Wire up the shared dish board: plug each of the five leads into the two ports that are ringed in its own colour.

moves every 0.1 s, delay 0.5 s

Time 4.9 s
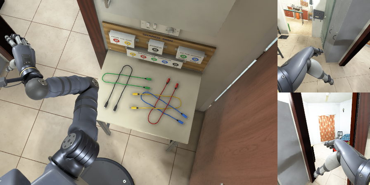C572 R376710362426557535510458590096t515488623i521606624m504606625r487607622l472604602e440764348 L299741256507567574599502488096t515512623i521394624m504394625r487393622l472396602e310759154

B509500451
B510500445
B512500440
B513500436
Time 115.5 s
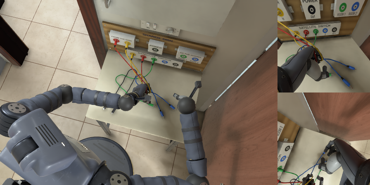C572 R551800346457571555576562479011t518529606i518565608m506544574r490541566l478540559e551761245 L514823357549587492489497401019t516477607i517435608m506451572r490458567l479461559e408793350

Lt501494499i501505499m500506503r500501499l500500499
R495498497 Lt501490497i501509496m500505502r500500498l500499498
R502500498 Lt502485494i503514493m500503500r500500497l501500497
R501500500 Lt501487494i502512494m500502499r500500497l501500498
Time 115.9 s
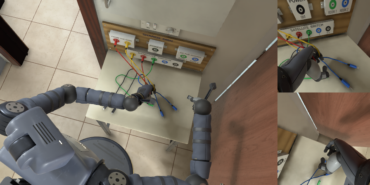C572 R563805346457573554578560481011t518529606i518565608m506544574r490541566l478540559e551761245 L516827358548587492485499401011t517470605i518439606m506450570r490458565l479461559e411791350

L508504488t501491496i502509497m500502498r500500497l500499498
L507503488t501490495i502510496m500501498l500500498
L506503489t501489494i502511495r500500497l500500498
L505504490t501488493i502512494m500502499r500499497l500499498
